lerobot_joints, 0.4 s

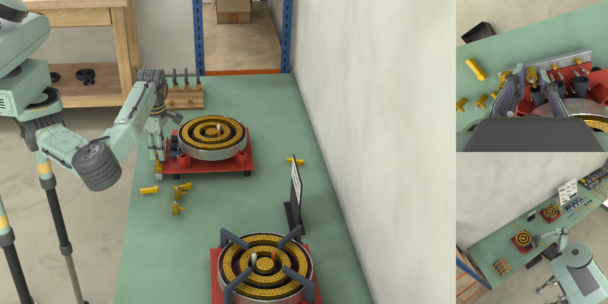R joints 46 98 -72 134 108 -97 -88, 526 127 59, 1 1 -100, 1 100 1, 26. Torso joints 619. Base. Camera 1027 -1223 1005, -17 81 -56, 98 19 -1
{"j1.pos": 45.7, "j2.pos": 98.2, "j3.pos": -71.6, "j4.pos": 134.3, "j5.pos": 108.4, "j6.pos": -96.9, "j7.pos": -88.4, "grip.pos": 21, "t1.pos": 618.6, "forward.pos": 0.0, "left.pos": 0.0, "turn_left.pos": 0.0}

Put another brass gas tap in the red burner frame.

{"j1.pos": 48.5, "j2.pos": 102.0, "j3.pos": -67.4, "j4.pos": 131.5, "j5.pos": 113.7, "j6.pos": -98.0, "j7.pos": -91.3, "grip.pos": 28, "t1.pos": 618.9, "forward.pos": 0.1, "left.pos": 0.1, "turn_left.pos": 0.0}
